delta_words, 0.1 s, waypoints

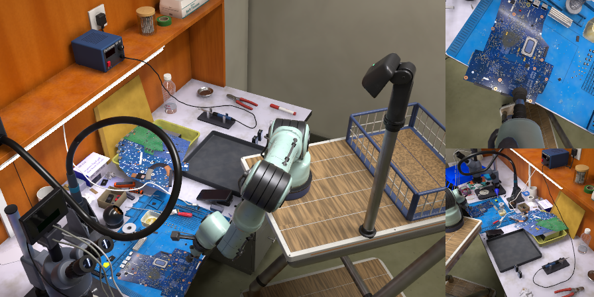R -134 1293 1029, -46 88 11, -21 -23 95, 40. Camera 1356, -1 63 78, 100 2 0

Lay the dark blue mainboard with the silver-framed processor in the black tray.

R left 3 down 13 away 5 tipnear 1 ccw 2 tipright 5
